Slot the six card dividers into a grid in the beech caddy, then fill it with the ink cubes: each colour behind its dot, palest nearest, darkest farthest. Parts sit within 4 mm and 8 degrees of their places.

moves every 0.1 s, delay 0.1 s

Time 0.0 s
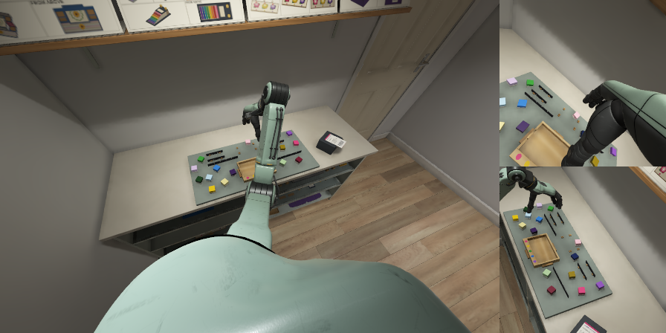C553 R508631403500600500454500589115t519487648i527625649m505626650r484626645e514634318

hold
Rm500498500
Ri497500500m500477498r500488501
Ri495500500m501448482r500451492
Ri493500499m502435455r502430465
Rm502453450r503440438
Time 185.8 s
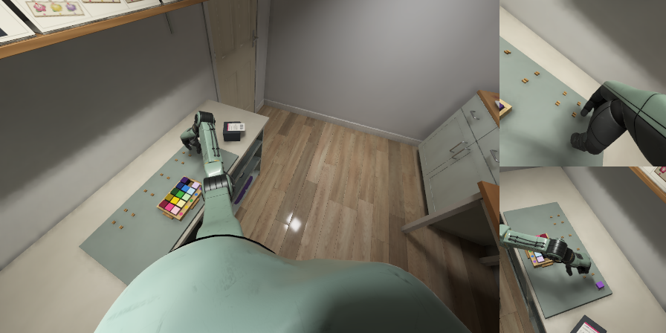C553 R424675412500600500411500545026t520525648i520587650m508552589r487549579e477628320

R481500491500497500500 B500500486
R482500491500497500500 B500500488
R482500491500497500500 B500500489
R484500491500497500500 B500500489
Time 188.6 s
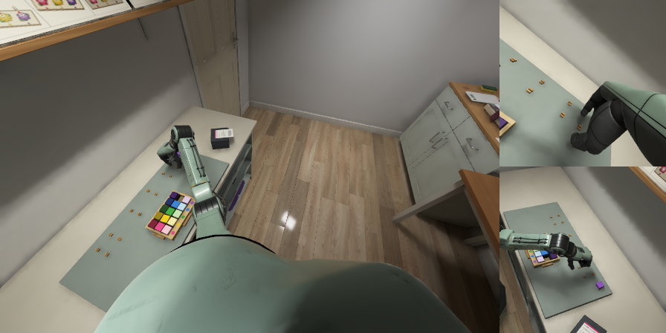C553 R406675385500600501405499532026t520525648i520587650m508552589r487548579e470643304

R507500487 B515500500
R507500488 B514500500
R506500489 B513500500
R505500490 B511500500
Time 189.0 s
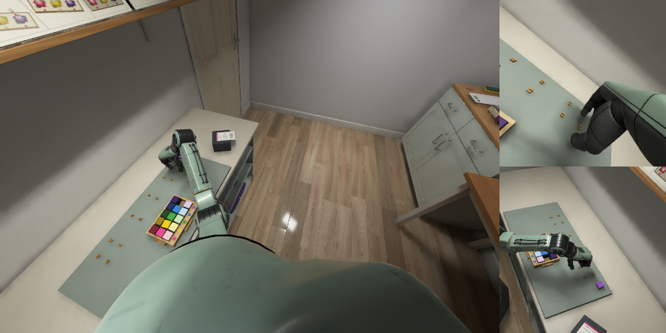C553 R409675379500600501405499532026t520525648i520587650m508552589r487548579e473647300

R505500491 B510500500
R504500492 B509500500
R503500494 B507500500
R502501496 B505500500
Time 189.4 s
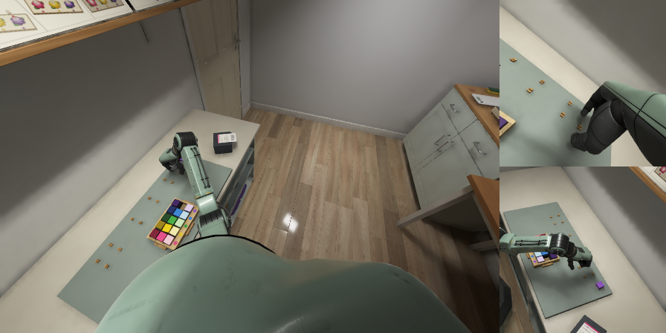C553 R411675375500600501405499532026t520525648i520587650m508552589r487548579e474649297

R501499497
hold
hold
hold
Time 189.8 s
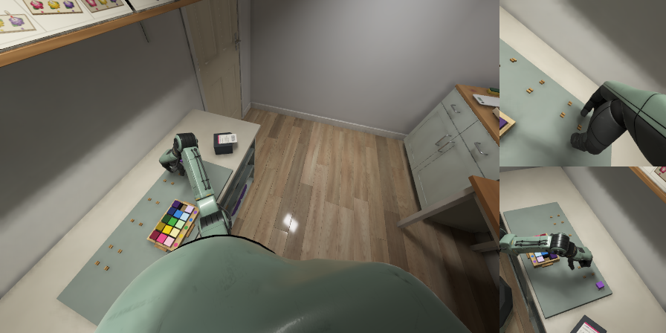C553 R411675373500600501405500532026t520525648i520587650m508552589r487549579e475650296

hold
R498501508
R496502518
R494503529
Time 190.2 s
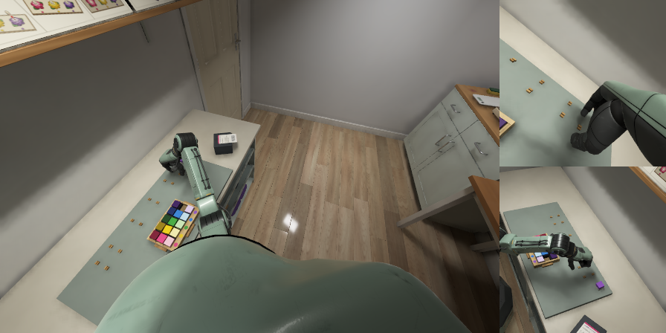C553 R411675375500600500405500532026t520525648i520587650m508552589r487549579e474649297

R492504537
R491503539
R491503538
R492503535
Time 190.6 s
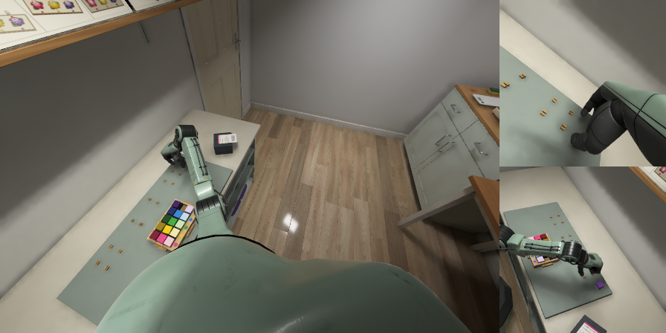C553 R408677389500600500405500532026t520525648i520587650m508552589r487549579e471639308

R493503531
R493503528501500500500
R495505523
R497509514
